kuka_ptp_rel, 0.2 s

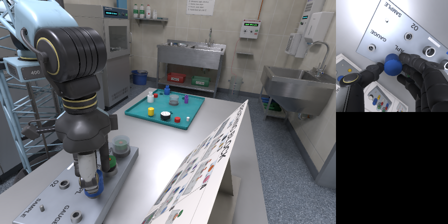R joints 36 58 40 73 -37 63 -140, 849 -188 104, -3 2 -100, -85 53 4, 41, tips 0 -31 176, 30 24 177, 0 34 179, -30 25 177. Torso joints 552. Base. Camera 1180 -348 439, -55 72 -43, 78 63 6

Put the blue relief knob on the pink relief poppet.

PTP_REL {A1 -1.25, A2 -1.28, A3 -3.42, A4 0.48, A5 3.66, A6 -1.88, A7 15.22}
GRIP(26.0)
SET_middle({middle_x 0.0, middle_y -1.0, middle_z -0.8})
